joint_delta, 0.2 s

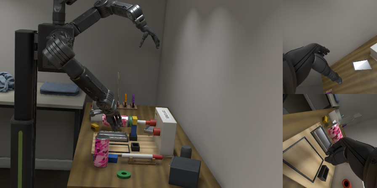R joints 27 92 -71 117 132 -21 -116, 342 -324 108, 37 1 -93, 6 100 3, 4, tips 13 31 104, 18 48 105, 4 47 106, -11 48 102, -23 49 91. L joints 132 25 -113 97 92 -69 71, 549 52 475, 0 0 -100, -100 0 0, 81, tips 13 10 103, 18 -89 104, 3 -90 105, -11 -90 102, -24 -88 86. Torso joints 841. Base. Camera 162 -1850 624, 19 96 -22, 98 -17 9

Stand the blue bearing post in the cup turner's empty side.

R497506474494595477284501t500500500i500500500m500500500r500500500l500500500 B500500500
